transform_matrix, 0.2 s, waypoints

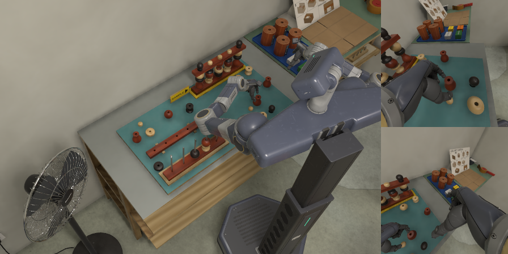R 500 -284 328, 28 29 -91, 71 -71 0, 72, tips 15 -12 123, 15 106 124, 6 43 74, -10 40 66, -22 39 60. L 517 -128 109, -28 -30 -91, -74 68 0, 27, tips 15 -18 125, 15 -75 125, 7 -44 74, -10 -40 66, -21 -39 59. Base. Camera -514 718 1650, 52 -24 -82, -40 -92 1
right matrix: 0.647 0.708 0.282 0.500 0.647 -0.706 0.288 -0.284 0.403 -0.004 -0.915 0.328; gripper: 0.072; thumb: 0.015 -0.012 0.123; index: 0.015 0.106 0.124; middle: 0.006 0.043 0.074; ring: -0.010 0.040 0.066; little: -0.022 0.039 0.060
left matrix: -0.616 -0.735 -0.283 0.517 -0.670 0.678 -0.301 -0.128 0.413 0.004 -0.911 0.109; gripper: 0.027; thumb: 0.015 -0.018 0.125; index: 0.015 -0.075 0.125; middle: 0.007 -0.044 0.074; ring: -0.010 -0.040 0.066; little: -0.021 -0.039 0.059
base: 0.000 0.000 0.000

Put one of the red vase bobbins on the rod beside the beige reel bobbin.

right matrix: 0.647 0.708 0.282 0.500 0.647 -0.706 0.289 -0.284 0.404 -0.004 -0.915 0.328; middle: 0.006 0.043 0.075; little: -0.021 0.039 0.060
left matrix: -0.595 -0.759 -0.265 0.524 -0.690 0.651 -0.315 -0.146 0.412 -0.004 -0.911 0.104; index: 0.015 -0.075 0.126; middle: 0.007 -0.044 0.073; little: -0.021 -0.039 0.060
